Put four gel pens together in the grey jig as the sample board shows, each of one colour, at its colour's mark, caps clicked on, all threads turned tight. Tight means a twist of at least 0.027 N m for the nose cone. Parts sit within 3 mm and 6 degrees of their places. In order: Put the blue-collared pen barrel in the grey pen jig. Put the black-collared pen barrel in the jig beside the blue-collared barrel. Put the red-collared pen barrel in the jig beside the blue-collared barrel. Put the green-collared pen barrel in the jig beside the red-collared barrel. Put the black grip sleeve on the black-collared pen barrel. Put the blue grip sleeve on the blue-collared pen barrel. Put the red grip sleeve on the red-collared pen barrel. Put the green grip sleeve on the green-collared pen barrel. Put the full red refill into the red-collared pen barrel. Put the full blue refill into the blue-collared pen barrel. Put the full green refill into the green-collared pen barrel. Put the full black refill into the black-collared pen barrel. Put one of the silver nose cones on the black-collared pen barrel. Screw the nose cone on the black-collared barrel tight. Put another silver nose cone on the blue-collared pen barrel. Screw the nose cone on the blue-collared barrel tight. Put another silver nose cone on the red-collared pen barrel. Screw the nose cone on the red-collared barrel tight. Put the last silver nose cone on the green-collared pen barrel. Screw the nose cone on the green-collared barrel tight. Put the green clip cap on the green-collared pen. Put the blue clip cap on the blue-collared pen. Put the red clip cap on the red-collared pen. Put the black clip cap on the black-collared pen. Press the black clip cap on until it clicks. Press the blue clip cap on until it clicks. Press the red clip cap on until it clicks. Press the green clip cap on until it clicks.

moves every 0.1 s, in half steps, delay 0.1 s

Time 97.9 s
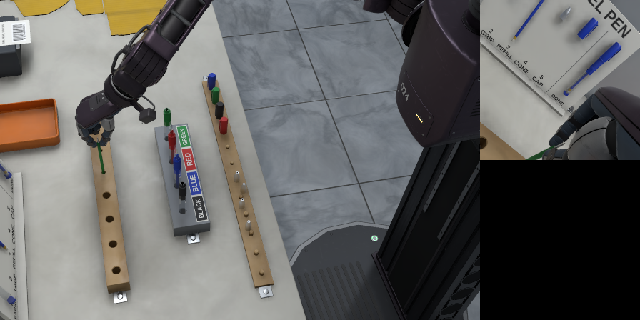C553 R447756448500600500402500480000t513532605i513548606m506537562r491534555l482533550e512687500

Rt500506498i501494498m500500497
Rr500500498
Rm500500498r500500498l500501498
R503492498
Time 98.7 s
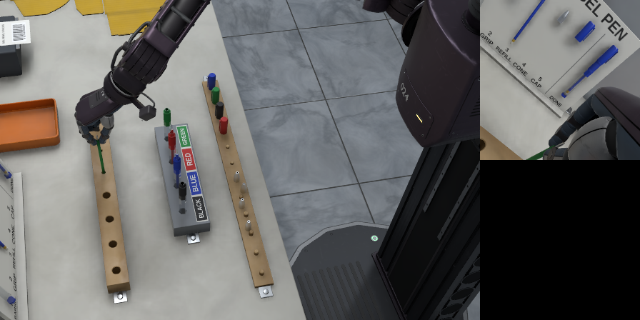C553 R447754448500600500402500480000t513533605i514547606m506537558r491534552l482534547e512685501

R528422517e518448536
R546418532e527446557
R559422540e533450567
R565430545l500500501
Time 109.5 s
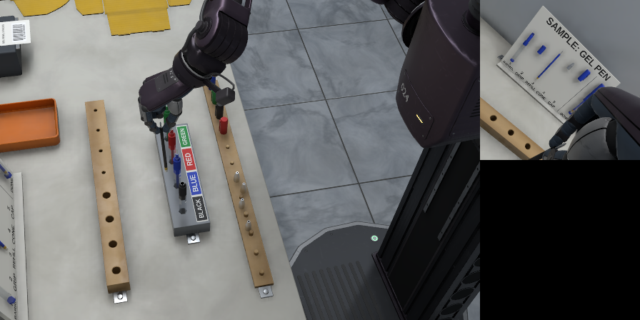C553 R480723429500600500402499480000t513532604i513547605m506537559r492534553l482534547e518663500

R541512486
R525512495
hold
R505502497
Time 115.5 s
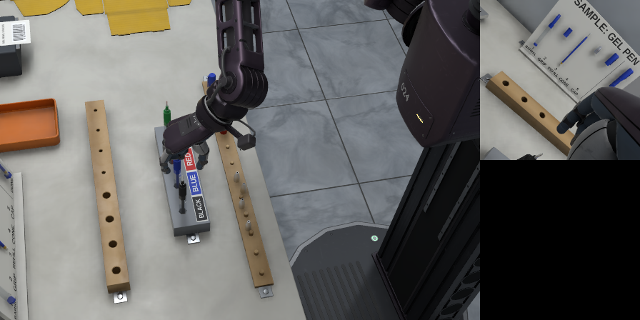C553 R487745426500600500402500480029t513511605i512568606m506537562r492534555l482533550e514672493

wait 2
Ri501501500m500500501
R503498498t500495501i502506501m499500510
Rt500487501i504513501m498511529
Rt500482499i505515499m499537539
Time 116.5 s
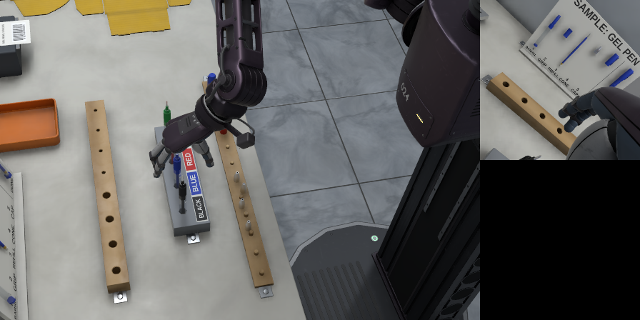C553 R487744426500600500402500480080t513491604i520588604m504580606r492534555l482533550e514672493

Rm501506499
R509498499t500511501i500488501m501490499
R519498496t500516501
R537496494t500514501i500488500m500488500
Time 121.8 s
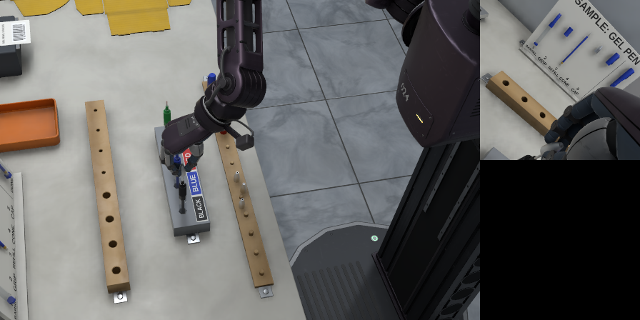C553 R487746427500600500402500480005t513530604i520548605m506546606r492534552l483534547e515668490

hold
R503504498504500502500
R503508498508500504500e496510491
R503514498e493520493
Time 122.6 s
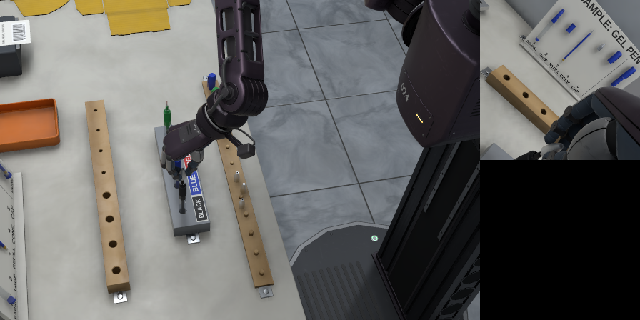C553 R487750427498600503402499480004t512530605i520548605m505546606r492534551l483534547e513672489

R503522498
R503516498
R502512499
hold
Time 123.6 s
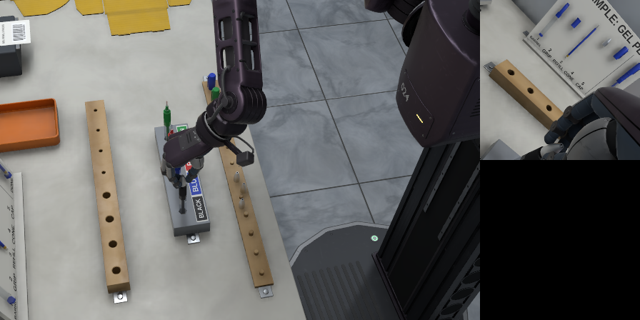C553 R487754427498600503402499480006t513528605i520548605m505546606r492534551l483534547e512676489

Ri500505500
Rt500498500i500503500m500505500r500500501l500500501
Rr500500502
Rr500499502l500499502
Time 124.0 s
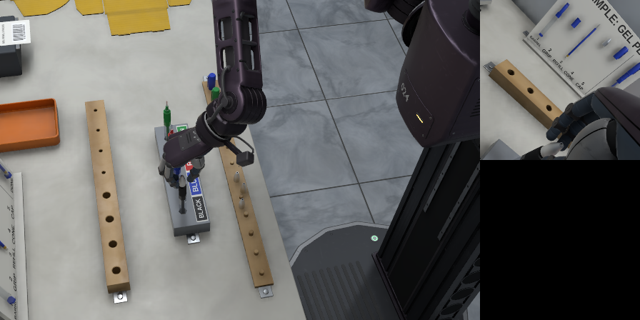C553 R487754427498600503402499480014t512525605i520552605m505552606r492534552l482534547e512676489

R503500498t500501500r500499502l500499502
R502502499497498499500r500500502l500499502
R496504498496498498500r500500502
R485508496495498496500l500500501
R486508483496498498500
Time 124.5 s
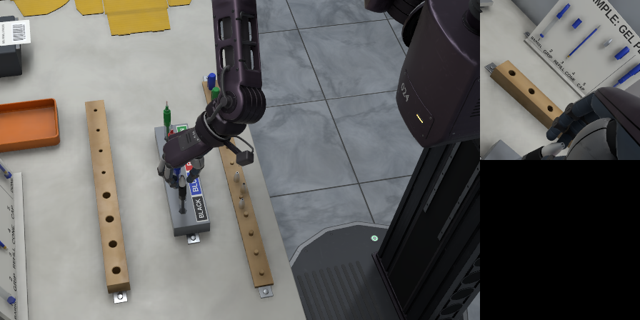C553 R487755427498600502402499479014t512526605i520552605m505553606r492534555l482532550e512676489

R498504465499496498500
R517500464500496500500
R533498485500494500500t501503499
R535500515e502490518
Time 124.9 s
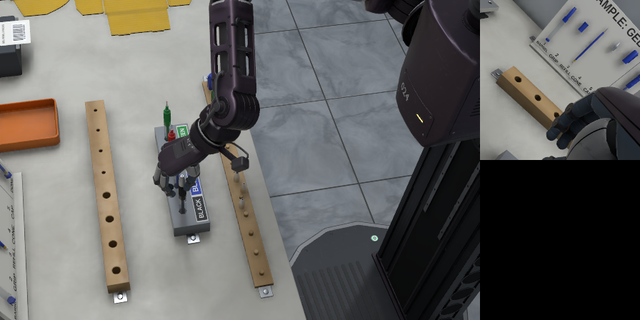C553 R486756422500600501403500477015t512525605i520552605m505553606r492534555l482533550e512678486

R522498536500496500500
R504498545500496500500t500499500
R492500549500496500500m500498499e503514565
R484500540500496500500m500493498e503520554
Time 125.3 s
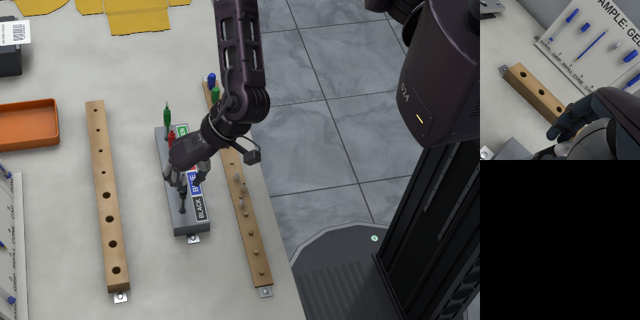C553 R490755426500600500404500474016t513527604i520552605m505558607r492534555l482533550e512677491

R471500515500496500500
R473498485500494500500i498494499m500499500
R483500461i499499500
R501500451500496500500m500501500
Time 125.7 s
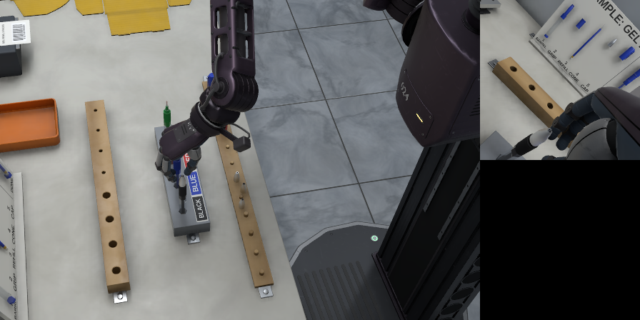C553 R485756430500600500404500471014t513526604i520553605m505552605r492534555l482533550e512679497

R514500449500496500500
R526498463500494500500t502502500
R534498486t504506500
R533500516501496502500t501502500e502492518
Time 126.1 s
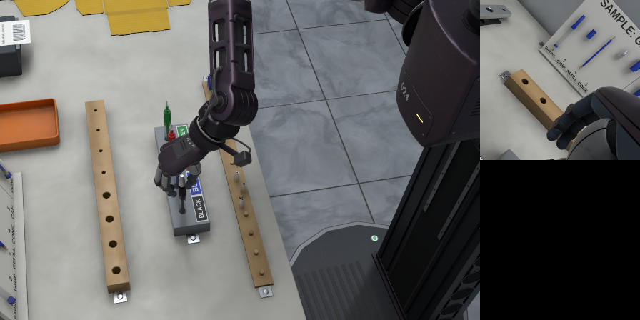C553 R486756422500600500405500468016t512524605i520552605m505553605r492534555l482533550e511680490

R518498536498496501500e505490535
R500498546500494500500
R488500550
R479500536502496499500m499494498
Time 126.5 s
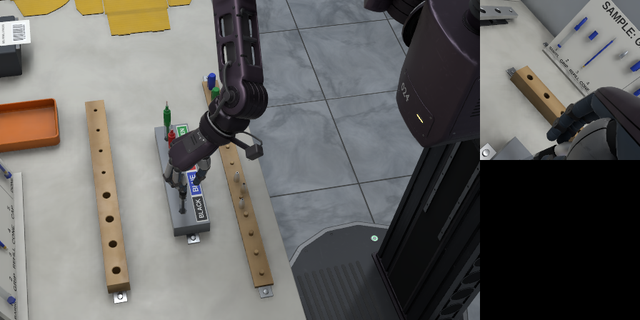C553 R490755427500600500406500465016t512526605i520552605m506558607r492534555l482533550e512679495

R472500512500496500500m500496499
R475498481500494500500i500495499m500499500
R487500460i500499500
R503500452501496502500m500501500
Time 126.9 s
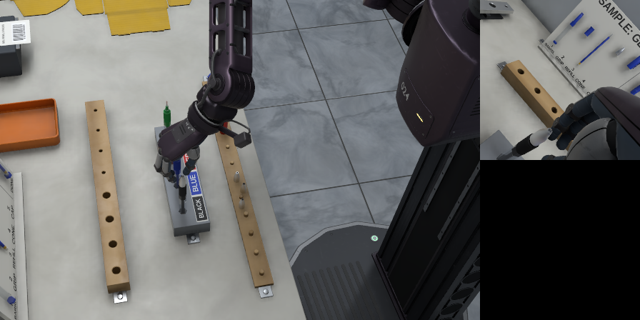C553 R485756430500600500407500462013t513526605i520553606m505552605r492534555l482533550e513679499

R518500452500496500500e495500457
R530498465500494500500
R535498488t505505499
R530498519500496500500
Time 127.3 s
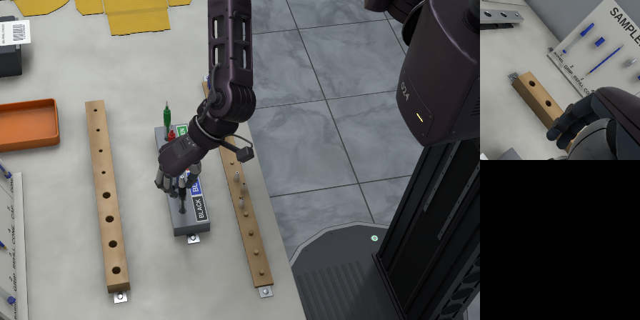C553 R487756422500600500409501459016t511524605i520553606m505553605r492534555l482533550e512679491

R513498537498496501500t500501500
R496498547498496501500
R484500547500496500500
R475502534502496499500m499494499e508490529
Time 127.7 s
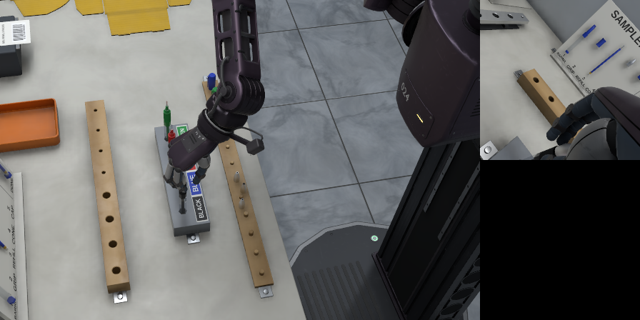C553 R490755427500600500410500457016t513526605i520553606m506558607r492534555l482533550e512679497

R470502509502496499500i499496499m500497499e502492499
R475498478500496500500i499495499m500499500
R491498458501496502500i500499499
R509500453501496502500
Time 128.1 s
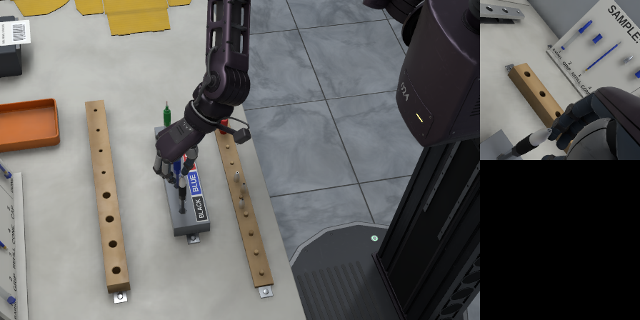C553 R484756430500600500411500454013t512526605i520553606m505552605r492534555l482533550e513678499

R523500453500494500500i500501500
R533498467t503501500
R538498491500494500500t507504499
R528500520
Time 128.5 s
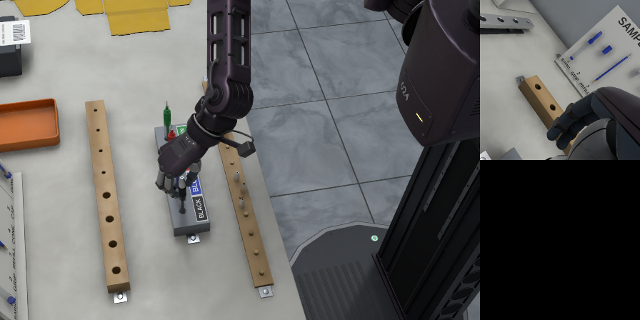C553 R487756422500600500413500451016t510524605i520553605m505552605r492534555l482533550e512679493

R510498539500496500500t501501500
R492498544500496500500
R478500546500494500500t499500500e509508552
R480502538e508512543
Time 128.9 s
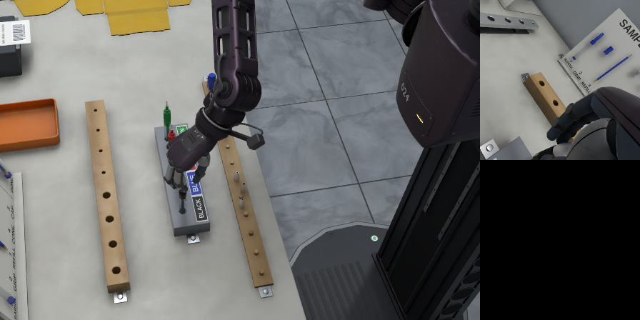C553 R489755427500600500414500449016t513526604i520553605m506557607r492534555l482533550e513679499

R488502525m500497499e505512528
Ri499495499m500500499
Ri500498500
Rm500501500
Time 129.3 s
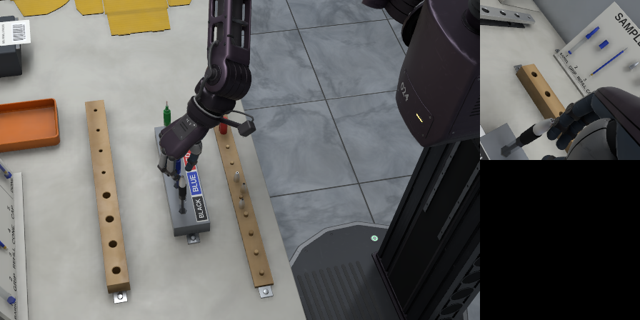C553 R486756433500600500415500447014t512526604i520553605m505552605r492534555l482533550e514681505

hold
Ri500501500
R495498493
R484498480
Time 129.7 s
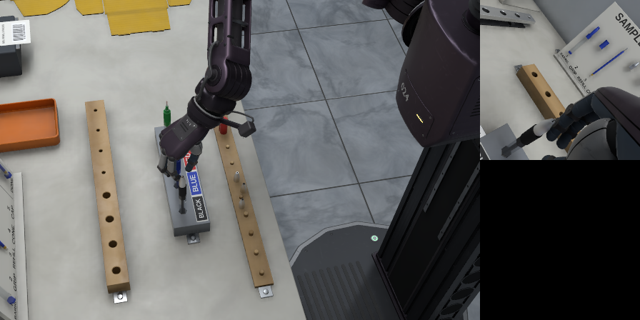C553 R487756432500600500415500447014t512526604i520552606m505553605r492534555l482533550e514681505

R482498466
R492500457
R511500456
R526500456
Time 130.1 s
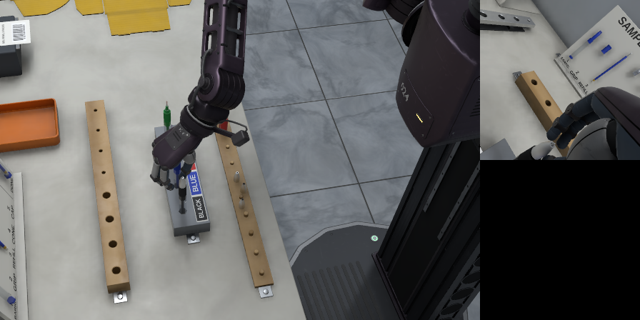C553 R484756426500600500415500447015t511526604i520553606m505553605r492534555l482533550e513681500

R535498469t503501500
R538498491t507504500e501496497
R528500520t503503500e505490521
R510500539t500501500e507494539
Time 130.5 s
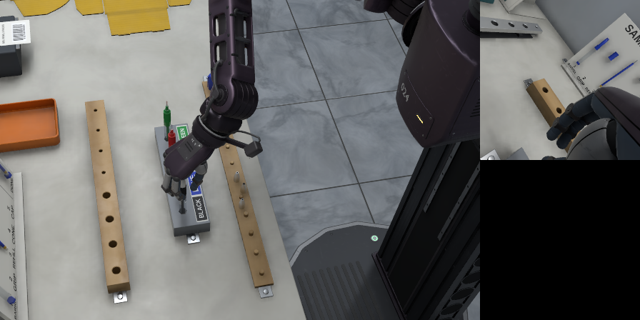C553 R490756422500600500415500447015t513526604i520553606m505553605r492534555l482533550e512682495

R492498544e508498540
R478500546m500499500
R471502532m499494499
R467500505i499496499
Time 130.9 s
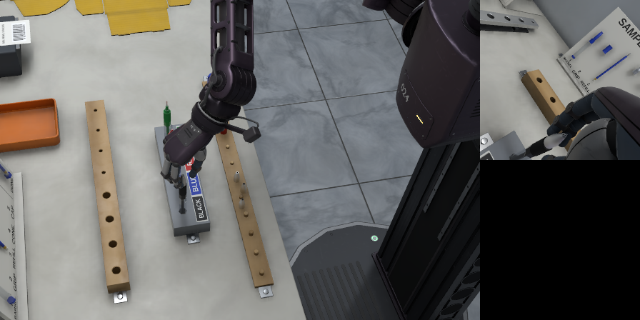C553 R487756430500600500415500447017t513526604i521558606m506554606r492534555l482533550e513681502

R479500476i499495499m500499500
R495498457i500499500
R513498452
R526498453
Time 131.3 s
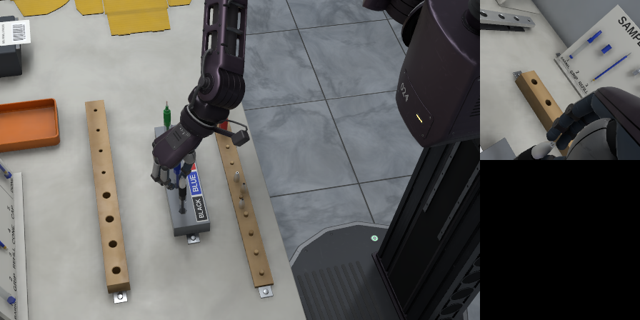C553 R484756426500600500415500447014t512526604i520552605m505552605r492534555l482533550e513681500

R535500469t503501500e496498473
R539500493t507503500
R526498521
R510498539t501501500
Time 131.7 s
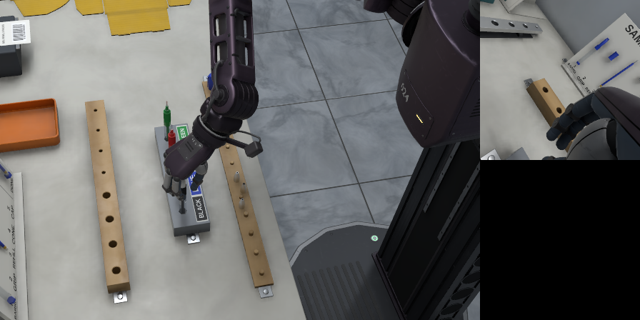C553 R490756422500600500415500447014t513525605i520552606m505552605r492534555l482533550e512681495

R490498546
R478500546t499500500
R469502533
R467502508m499495498e499496496
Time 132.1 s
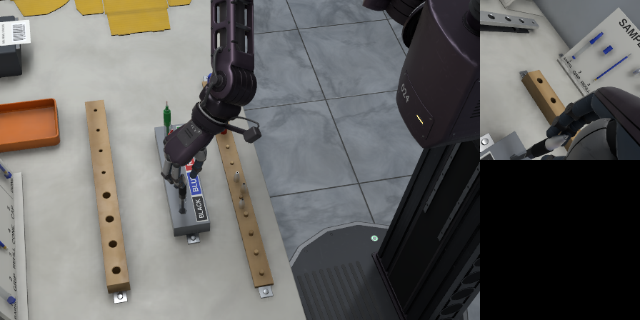C553 R488755430500600500415500447017t513526605i521557606m506554606r492534555l482533550e513681502

R477500477i499495498m500499499e494494470
R493498458i500499499
R513498452
R524498454
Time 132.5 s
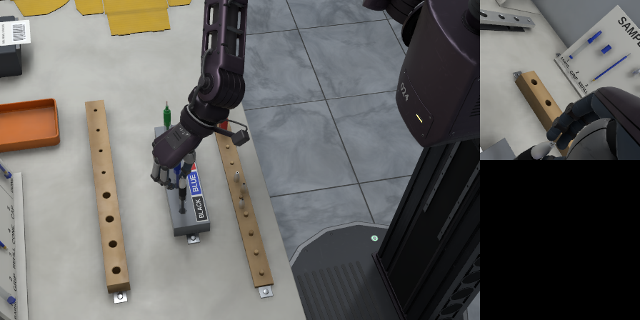C553 R484756426500600500415500447014t512526605i520552605m505552605r492534555l482533550e513680499

R535498469t503501500
R539500493t507504500
R528500520
R510500539t500501500
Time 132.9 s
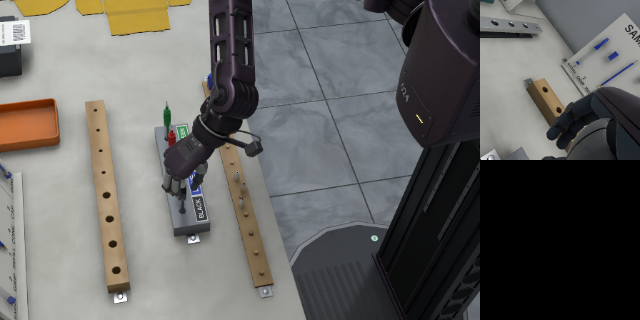C553 R490756422500600500415500447014t513525605i520553605m506552605r492534555l482533550e512681495

R490498546e509490538
R478500546e510490539
R471502532
R471502508i499498500m499495499
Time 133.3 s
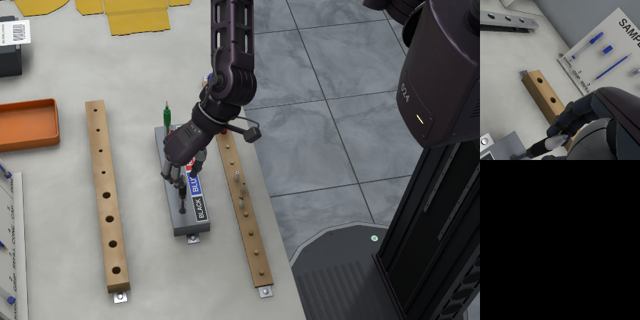C553 R488755430500600500415500447017t513526605i522557606m506554605r492534555l482533550e513680502

R485500481i498495500m500499500
R507498468i499498500
R520498472
R516498484
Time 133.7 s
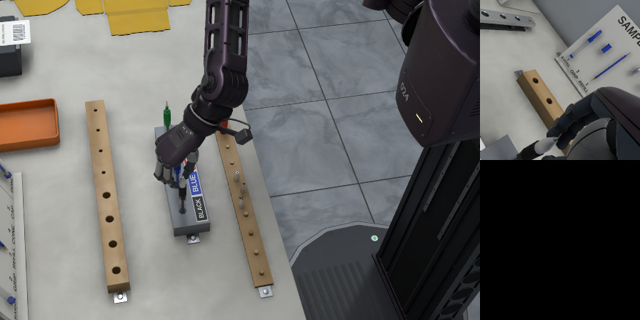C553 R486756427500600500415500447014t513526605i520552605m506552605r492534555l482533550e513680500

Ri500501500
hold
hold
R503500498t500506500i500495500m500495500
R504502499
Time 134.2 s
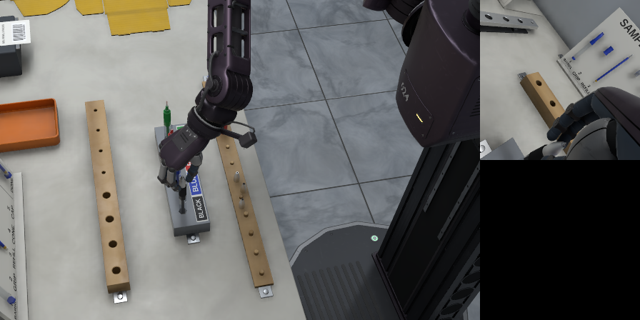C553 R487756427500600500415500447014t513526605i520553605m506552605r492534555l482533550e513681499

Rt500506500i500495500m500495500
Rt500501500i500495500m499500500
Rt500506498i500498499m499498499
R502500499500502500500t501513495i499495497m499495497r500501498l500500498
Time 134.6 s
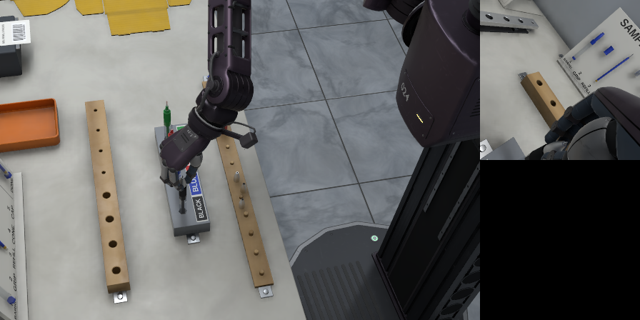C553 R487756427500600500415500447006t513529605i520548606m506548606r492534555l482533550e513681499

R502500499500514500500t502518493i499494497m500492496r500500497l501500498
R502500499500530500500t501512496i499494498m500494498
R503500498501540502500m500494497r500500498l501500498
R503500498501542502500t501512496m500493497r500500498e495502472
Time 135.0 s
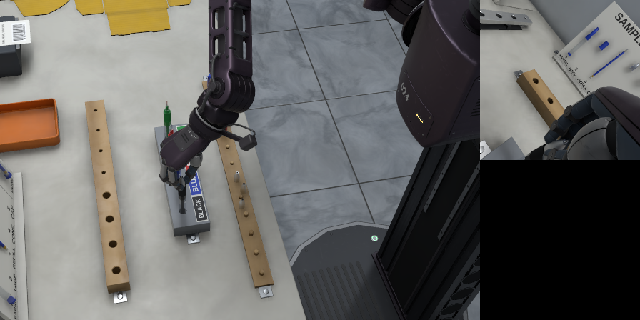C553 R487756427500600500411500455003t513532604i520548605m505548605r492534553l483533548e512681498

R503500498500544500500t502514494i498493497m500492496r500500498l500500498
R502500499500544500500r500500498l500500498
R502500499500544500500t503515494r499500498
R502500499500544500500t504515494i498495498m499491496r499500498l500501498e498492455
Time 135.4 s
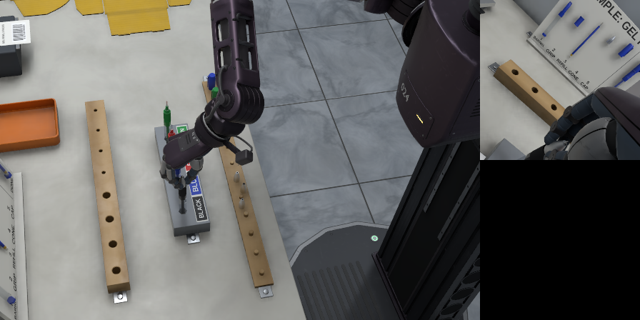C553 R487756427500600500402500482003t511532604i520546605m506549605r492534550l483533546e511682492

R502500499500546500500e503470447
R502500499503546501500t506516494r500501498e506462438
R502500499503544501500t507516494i499495498m499490495l500501499e510460437
R503500501500544500500t507517494i499494498r500501499
